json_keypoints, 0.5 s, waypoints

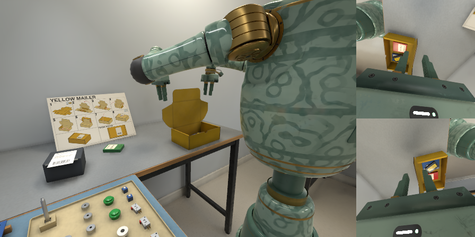R 588 -87 259, -2 13 -99, -99 -15 0, 35. L 535 252 259, 2 -14 -99, 99 15 0, 35. Base. Camera -273 592 374, 85 -46 -25, -47 -88 -1
{"right": {"points": [590.7, -103.2, 378.3, 614.8, -83.2, 259.2, 560.7, -91.5, 259.5]}, "left": {"points": [532.0, 268.4, 377.5, 562.2, 255.9, 258.8, 507.4, 247.7, 258.7]}, "base": [0.0, 0.0, 0.000]}

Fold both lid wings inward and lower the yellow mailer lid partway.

{"right": {"points": [591.2, -99.0, 346.8, 614.2, -79.2, 227.8, 563.0, -86.8, 227.9]}, "left": {"points": [538.3, 262.7, 346.6, 567.6, 250.1, 227.9, 514.4, 242.0, 227.8]}, "base": [-0.1, 0.0, 0.000]}
